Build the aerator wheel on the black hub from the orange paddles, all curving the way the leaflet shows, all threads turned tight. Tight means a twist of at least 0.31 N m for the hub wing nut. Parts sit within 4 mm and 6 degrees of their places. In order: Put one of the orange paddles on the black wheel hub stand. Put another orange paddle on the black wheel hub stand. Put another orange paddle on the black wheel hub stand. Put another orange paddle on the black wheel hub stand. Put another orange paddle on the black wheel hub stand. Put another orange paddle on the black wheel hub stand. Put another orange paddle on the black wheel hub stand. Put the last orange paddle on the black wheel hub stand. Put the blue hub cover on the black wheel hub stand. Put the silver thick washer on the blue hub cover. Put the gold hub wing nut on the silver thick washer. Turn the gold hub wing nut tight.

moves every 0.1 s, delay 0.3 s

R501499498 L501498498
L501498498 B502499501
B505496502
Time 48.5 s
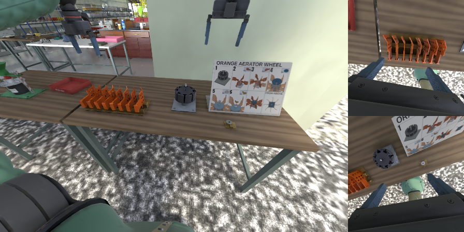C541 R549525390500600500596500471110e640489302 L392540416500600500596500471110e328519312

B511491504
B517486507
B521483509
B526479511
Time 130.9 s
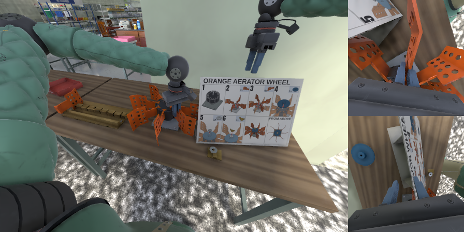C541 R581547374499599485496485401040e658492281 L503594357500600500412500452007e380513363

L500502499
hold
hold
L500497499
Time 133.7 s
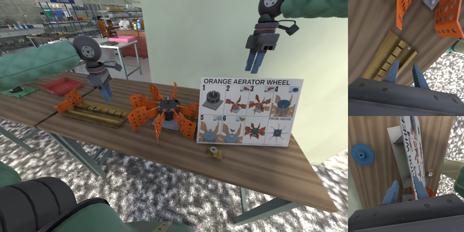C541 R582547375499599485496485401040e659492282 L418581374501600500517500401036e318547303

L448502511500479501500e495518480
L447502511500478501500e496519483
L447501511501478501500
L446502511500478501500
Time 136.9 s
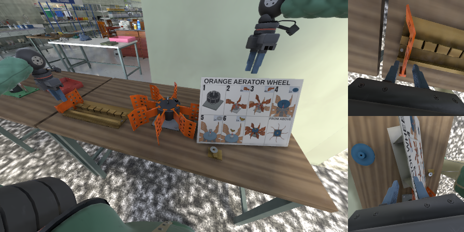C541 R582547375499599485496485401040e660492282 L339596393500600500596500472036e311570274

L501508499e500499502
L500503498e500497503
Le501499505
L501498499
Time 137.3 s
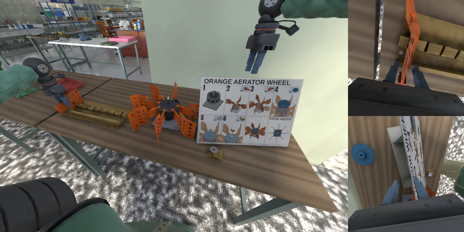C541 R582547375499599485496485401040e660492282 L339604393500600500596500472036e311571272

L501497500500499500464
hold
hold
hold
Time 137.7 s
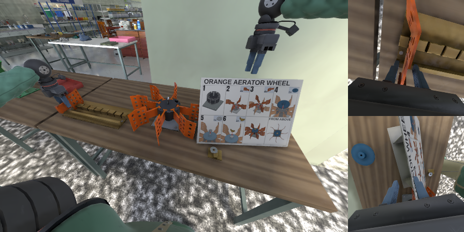C541 R582547375500599485496485401040e660492282 L339605393500600500596500472036e311573272

hold
hold
L501497498
L501491498
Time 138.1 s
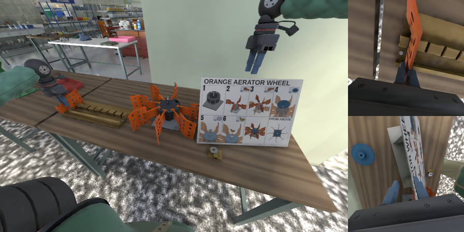C541 R582547375499599485496485401040e660492282 L339605393500600500596500473007e311572272

L501483499
L501472499
L502466499
L507469499500501500500
L515476499500502500500
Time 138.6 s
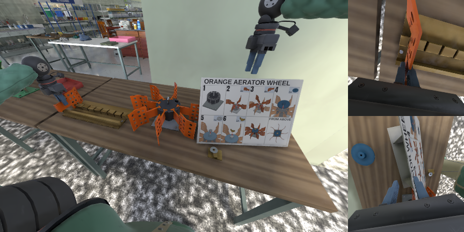C541 R582547375500599485496485401040e660492282 L339601393500600500596500473007e311572272

L529481498500504500500e502493515
L542483498500506500500e502490517
L552483498500507500500e503486521
L556484498500507500500
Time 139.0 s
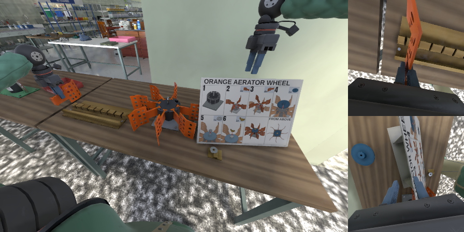C541 R582547375499599485496485401040e660492282 L343590393500600500596500471007e311569275

L557486497500507500500
L557488497500507500500
L557487498501508499500
L556487498500508499500
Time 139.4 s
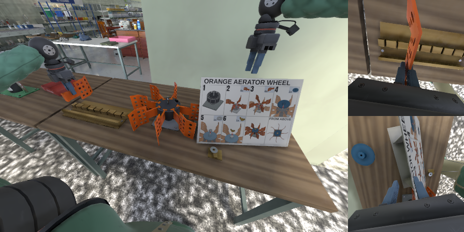C541 R582547375499599485496485401040e660492282 L364584392499600500592500461007e312564282

L557487498500507499500
L558487498500507500500
L558487498500507500500
L557487498500507499500e517471536
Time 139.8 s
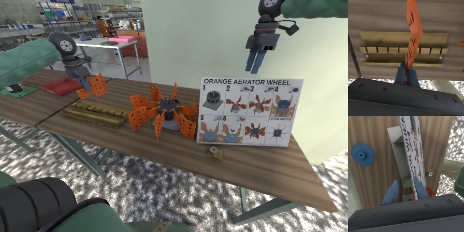C541 R582547375500599485496485401040e660492282 L388579392500600500587500451007e314556292

L557486499501508499500e520467537
L556485498501508499500e522465536
L556486498500507500500e524469538
L556486499500507500500e528470540
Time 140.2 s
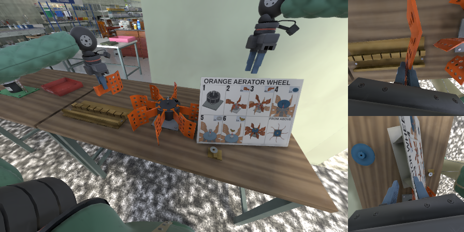C541 R582547374500599485496485401040e660492282 L412574391500600500582500442007e320545306

L557487499500507499500e531469539
L557487499500507499500e533469538
L557488498500507500500e535471538
L556491498501507500500e538473537
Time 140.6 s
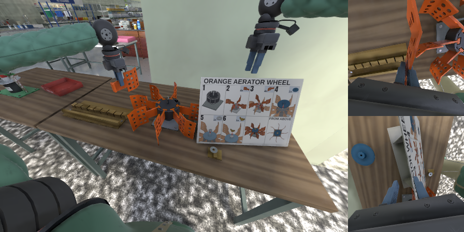C541 R582547374500599485496485401040e659492282 L435569391499600500575500434007e329532321

L558493498501508499500e542474537
L558496498500508499500e544479537
L558499498500507499500e546480536
L557502498500507500500e548483535
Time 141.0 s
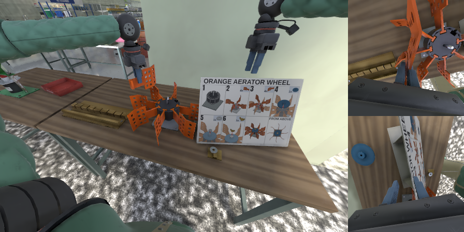C541 R582547374500599485496485401040e659492281 L459566390499600500568501426007e343519335

L556505497500507500500e548487533
L556508497500507499500e549491532
L552512497501507499500e547496530
L548515497501506499500e546497527
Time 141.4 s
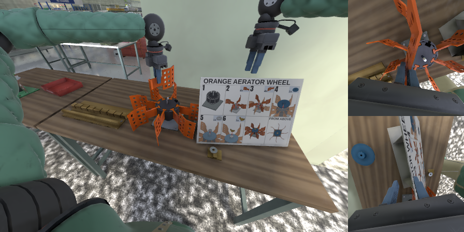C541 R582547374500599485496485401040e659492281 L483566390499600500559500419007e361509349

L538516497500505500500
L528515498500504500500
L518514498
L511513499501501499500
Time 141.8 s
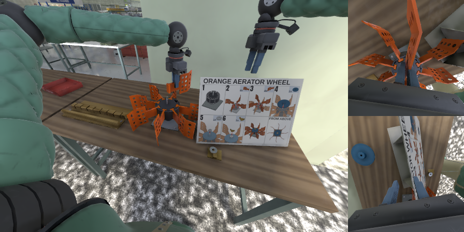C541 R581547374499599485496485401040e658492281 L504573389500600500551500414007e380506360

L505510499
L502509499
L500507499
L500505499
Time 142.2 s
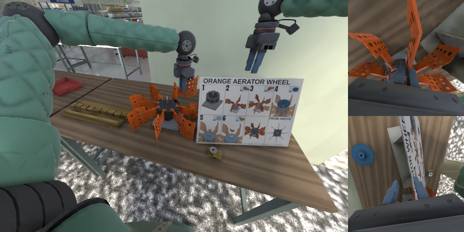C541 R581547374499599485496485401040e658492281 L511578389500600500549500413007e388507365

L500503499
L500501499
L499500499
L499500499
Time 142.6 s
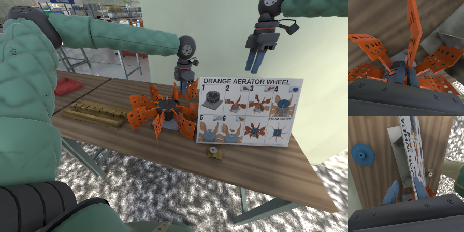C541 R581547374499599485496485401040e658492281 L512583389500600500548500413007e389509366

hold
hold
hold
hold
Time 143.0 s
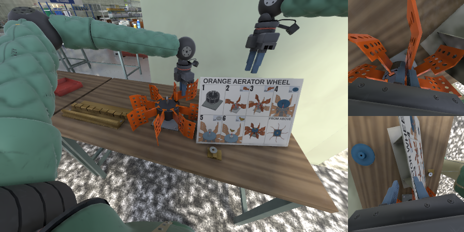C541 R581547374499599485496485401040e658492281 L512583389500600500548500413007e389510366

hold
L499498499
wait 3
L500500499500501500500
L500501499
L500503499e506502503
L500504499
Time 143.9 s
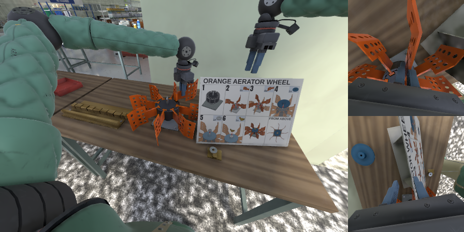C541 R581547374499599485496485401040e658492281 L512583389500600500548500412007e389510366

L500505498
L500506498
hold
hold
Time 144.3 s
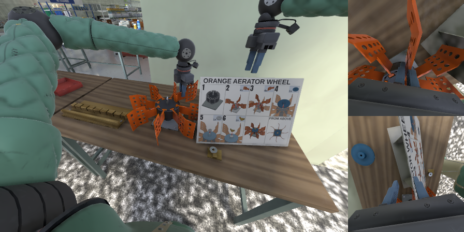C541 R581547374499599485496485401040e658491281 L512585389500600500548500412007e389509366

L499498499
hold
L499499499
L499503499
L499508499
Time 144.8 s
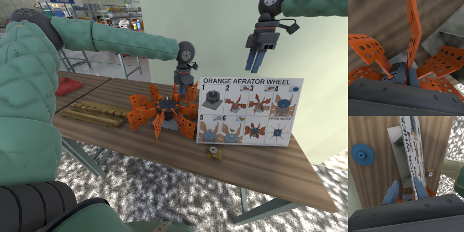C541 R581547374499599485496485401040e658491281 L512587388500600500548500412007e389510366

L500513498
L500517498
L500515499e507508506
L499512499
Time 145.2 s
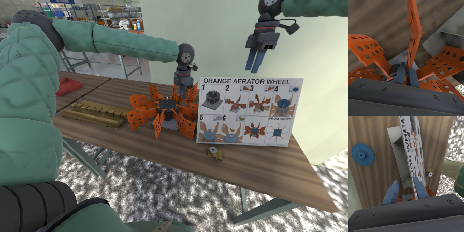C541 R581547374499599485496485401040e658491281 L512590389500600500548500412007e389512367

L500508498
L500506498500500500529
hold
hold
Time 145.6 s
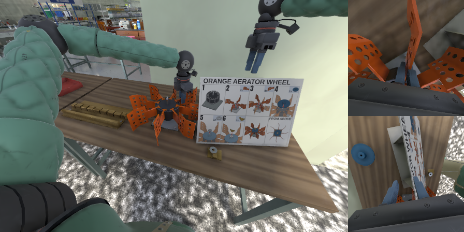C541 R581547374499599485496485401040e658491281 L512596389500600500548500412007e390514368

hold
hold
hold
hold
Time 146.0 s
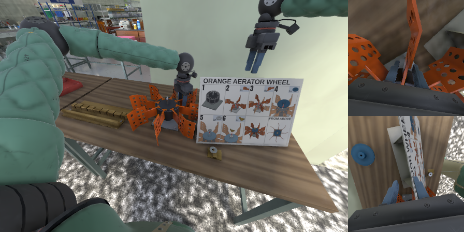C541 R581547374499599485496485401040e658492281 L512598388500600500548500412036e390515369

L500493499
L500487499
L500483499
L499484499
L499490499
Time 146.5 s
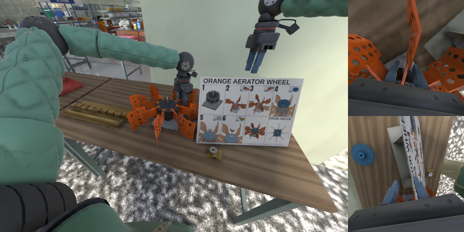C541 R581547374499599485496485401040e658492281 L512596388500600500548500412036e390515368

hold
hold
L500498499
R500496499 L500496499e506499503
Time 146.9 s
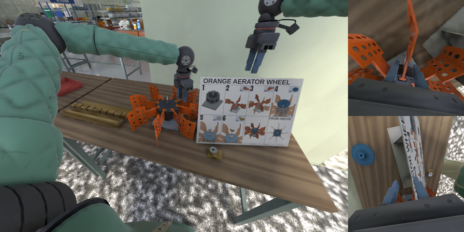C541 R581547374499599485496485401040e658492281 L512591388500600500548500412036e389513368

R500491499e497496507 L500491499e505493503
R500485498e497490507 L500485499e505488503
R499481498e497485507 L500481498e505485503
R499476498e497482507 L500477499e505482503
R500473499e497481507 L500473499e504481503
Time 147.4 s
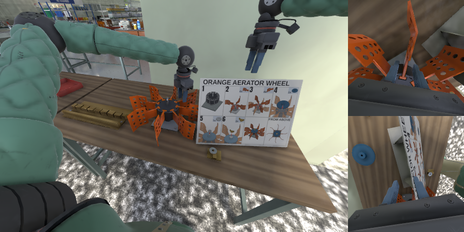C541 R581547374499599485496485401040e658492281 L512591388500600500548500412036e389513367

R500473499e497481507 L500472499e504481503
R500476499e497482507 L500475499e504482503
R500478499e497483507 L500478499e504483503
R500479499e497483507 L500479499e504483503
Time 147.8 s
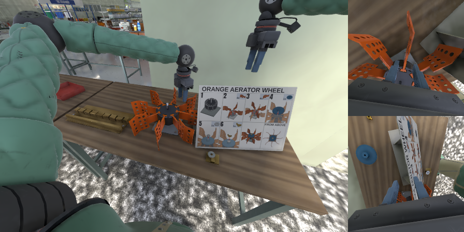C541 R581546374499599485496485401040e658492281 L512590388500600500548500412036e389513367

R500479499e497483507 L500479499e504483503
R500479499e498483507 L500479499e505483503
R500478498e498483507 L500478498e504483503
R500478498e498483507 L499478498e504483504
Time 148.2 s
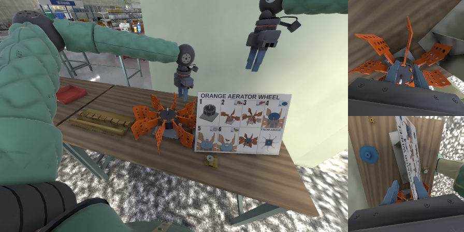C541 R581545374499599485496485401040e658492281 L512590388500600500548500412036e389513367

R500477498e497482508 L499478499e504482503
R499476499e497482508 L500477499e505482503
R499477499e497482508 L500476499e505482503
R500477499e497481507 L500476499e505482504
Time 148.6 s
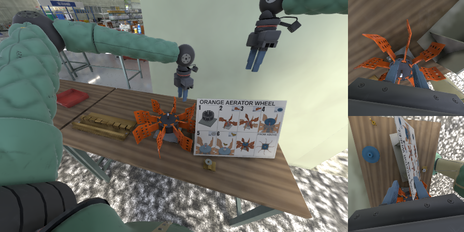C541 R581546374499599485496485401040e658492281 L511590388500600500548500412036e389513367

R500478498e497482507 L500478499e505482504
R500477498e497482507 L500478499e505482503
R500479499e497484508 L500479499e505483503
R500479499e497484508 L500479499e505484504
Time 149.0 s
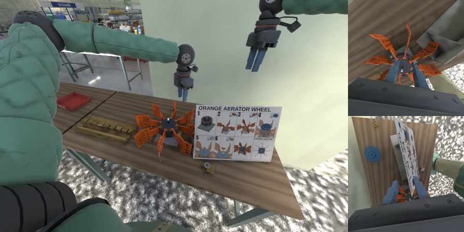C541 R581545374499599485496485401040e658492280 L512590388500600500548500412036e389513367

R500478499e497483508 L500478498e505484504
R500478499e497482508 L500478498e505483504
R499480498e497482508 L500479499e505482504
R499485498e498485508 L499485499e506485504
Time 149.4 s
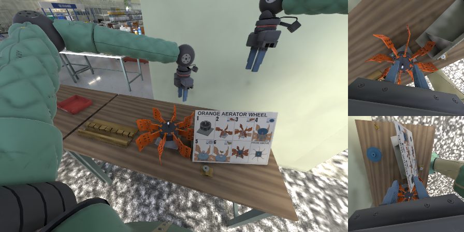C541 R581545374499599485496485401040e658492280 L512590388500600500548500412036e389513367

R500489499e498492508 L499490499e505491504
L500495499
hold
L500498499
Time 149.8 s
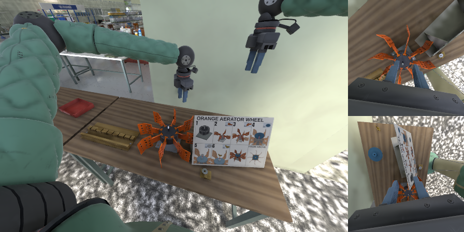C541 R581547374499599485496485401040e658492280 L512592388500600500548500412036e389513367

hold
hold
R501504500500500500522 L494498498
R503512504 L486500499
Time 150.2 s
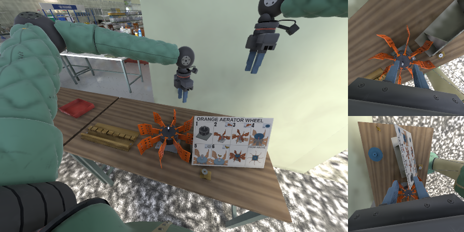C541 R581547374499599485496485401040e658492280 L512592388500600500548500412036e389512367

R506525511501500500500 L473502500
R509535517e498519518 L462504500e471511489
R512544521501500500500e498522520 L454506499e464512483
R513546522502500500500e498524521 L449506499e460514480
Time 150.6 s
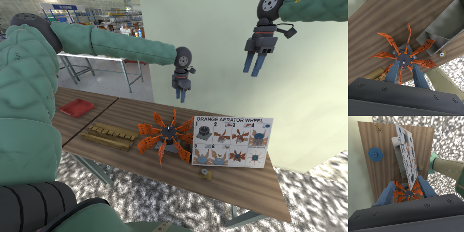C541 R582551375499599485496485401062e659493282 L507592388500600500548500412036e386513366

R513548523e498527522 L447506498e459517478
R515549523502500499500e497528523 L446505498e459518475
R515549523503500499500e496528522 L447506498e462518474
R515550524503500500500e495529522 L446506499e462519472
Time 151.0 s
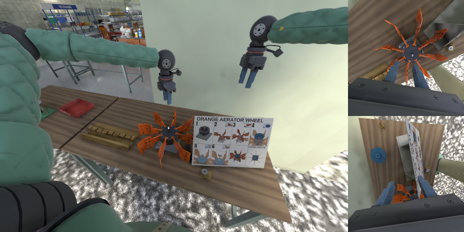C541 R588570385499599487496487401062e660501286 L488595388500600500548500412036e370517358

R514548523503500500500e494528522 L449506499e466519472
R515548523503500500500e494529521 L449506499e468520471
R515550523504500500500e493531521 L447506499e467521469
R514549522504500500500e492531521 L447506498e470521468
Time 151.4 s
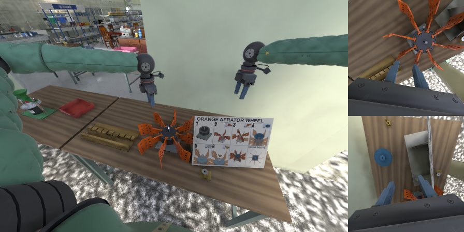C541 R594592395500599490496490401062e660511293 L465598388501600500548500412036e350525344

R514549522503500500500e491532522 L448505498e474522468
R514548522503500500500e489533522 L449505499e476520469
R515549523503500500500e488533522 L448506499
R515550523503500499500 L448506499
